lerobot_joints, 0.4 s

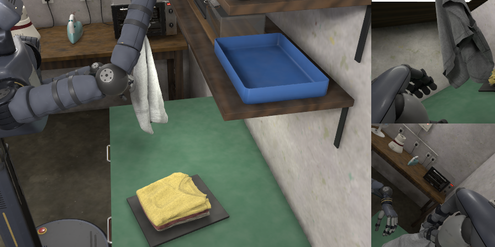R joints 102 12 -48 64 114 -90 -28, 503 41 1396, -3 30 -95, -9 95 30, 0, tips 14 37 125, 21 49 125, 7 50 126, -13 47 122, -28 49 109. L joints -14 32 15 116 102 -50 -44, 451 229 990, 34 -67 -66, -65 33 -68, 52, tips 15 -13 124, 21 -81 125, 4 -80 125, -13 -81 122, -28 -83 109. Torso joints 748. Base. Camera 387 -1309 1856, 17 81 -56, 98 -22 -2
{"right_j1.pos": 102.4, "right_j2.pos": 12.0, "right_j3.pos": -47.6, "right_j4.pos": 64.2, "right_j5.pos": 114.3, "right_j6.pos": -89.5, "right_j7.pos": -28.4, "right_grip.pos": 0, "right_thumb_x.pos": 14.0, "right_thumb_y.pos": 37.4, "right_thumb_z.pos": 124.6, "right_index_x.pos": 21.2, "right_index_y.pos": 48.8, "right_index_z.pos": 125.1, "right_middle_x.pos": 6.6, "right_middle_y.pos": 49.5, "right_middle_z.pos": 126.3, "right_ring_x.pos": -12.6, "right_ring_y.pos": 47.0, "right_ring_z.pos": 121.7, "right_little_x.pos": -27.6, "right_little_y.pos": 49.1, "right_little_z.pos": 109.0, "left_j1.pos": -13.7, "left_j2.pos": 32.0, "left_j3.pos": 14.7, "left_j4.pos": 115.9, "left_j5.pos": 102.5, "left_j6.pos": -50.5, "left_j7.pos": -44.1, "left_grip.pos": 54, "left_thumb_x.pos": 14.8, "left_thumb_y.pos": -13.5, "left_thumb_z.pos": 124.3, "left_index_x.pos": 21.3, "left_index_y.pos": -80.6, "left_index_z.pos": 125.1, "left_middle_x.pos": 3.8, "left_middle_y.pos": -80.5, "left_middle_z.pos": 125.0, "left_ring_x.pos": -12.5, "left_ring_y.pos": -81.2, "left_ring_z.pos": 121.6, "left_little_x.pos": -27.6, "left_little_y.pos": -82.7, "left_little_z.pos": 109.2, "t1.pos": 747.9, "forward.pos": 0.0, "left.pos": 0.0, "turn_left.pos": 0.0}

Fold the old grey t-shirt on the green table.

{"right_j1.pos": 103.0, "right_j2.pos": 11.6, "right_j3.pos": -47.4, "right_j4.pos": 63.2, "right_j5.pos": 114.3, "right_j6.pos": -89.9, "right_j7.pos": -28.5, "right_grip.pos": 0, "right_thumb_x.pos": 18.7, "right_thumb_y.pos": 69.9, "right_thumb_z.pos": 109.1, "right_index_x.pos": 18.9, "right_index_y.pos": 31.0, "right_index_z.pos": 116.3, "right_middle_x.pos": 4.9, "right_middle_y.pos": 39.5, "right_middle_z.pos": 120.3, "right_ring_x.pos": -12.6, "right_ring_y.pos": 46.5, "right_ring_z.pos": 121.6, "right_little_x.pos": -27.5, "right_little_y.pos": 49.1, "right_little_z.pos": 108.9, "left_j1.pos": -16.9, "left_j2.pos": 29.5, "left_j3.pos": 13.0, "left_j4.pos": 122.8, "left_j5.pos": 94.8, "left_j6.pos": -46.5, "left_j7.pos": -52.1, "left_grip.pos": 54, "left_thumb_x.pos": 15.1, "left_thumb_y.pos": -13.1, "left_thumb_z.pos": 124.0, "left_index_x.pos": 21.3, "left_index_y.pos": -80.8, "left_index_z.pos": 125.1, "left_middle_x.pos": 3.8, "left_middle_y.pos": -80.6, "left_middle_z.pos": 125.0, "left_ring_x.pos": -12.6, "left_ring_y.pos": -81.0, "left_ring_z.pos": 121.6, "left_little_x.pos": -27.6, "left_little_y.pos": -82.5, "left_little_z.pos": 109.2, "t1.pos": 748.0, "forward.pos": 0.1, "left.pos": 0.0, "turn_left.pos": 0.0}
